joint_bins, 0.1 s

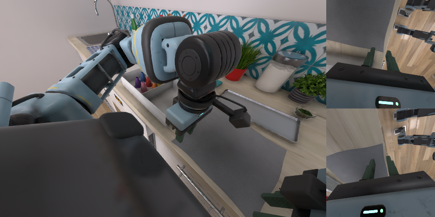R joints 148 31 -95 130 -68 74 8, 338 -59 971, 0 15 -99, -100 2 0, 32. L joints 130 41 -76 134 108 -100 4, 343 147 970, -1 1 -100, -100 2 1, 32. Torso joints 342. Base. Head 49 46. Camera 188 61 1244, 45 53 -72, 76 -65 0

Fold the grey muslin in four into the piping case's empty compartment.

126 127 121 130 121 122 130 74 122 129 123 131 119 131 128 73 128 128 128 128 128 128
